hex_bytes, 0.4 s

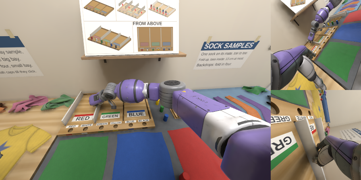R -253 443 452, -16 78 60, -96 0 -27, 2, tips 14 37 124, 24 55 125, 5 53 125, -12 49 119. L -407 291 40, 0 100 0, -38 0 -93, 96, tips 15 12 123, 21 -106 124, 4 -106 125, -13 -107 122. Base. Head -28 36. Camera 494, 0 59 81, 100 0 0

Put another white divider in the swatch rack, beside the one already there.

7DA80B7D6800800800F218386748C08418E98677FA8978477FD85881F800800800800800800000800800800800800800800800800800800800800800800800800
